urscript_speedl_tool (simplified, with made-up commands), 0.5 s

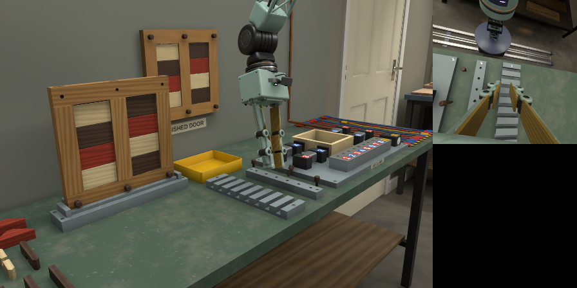R 146 319 932, 9 93 -36, -74 -18 -65, 30. Base. Camera 412, -1 28 96, 100 3 0

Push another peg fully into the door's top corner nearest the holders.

speedl(in_tool([0.081, -0.208, -0.008, 0.24, 0.64, 0.10]), a=5)
rq_move(212)
set_base([0.000, 0.000, 0.000])
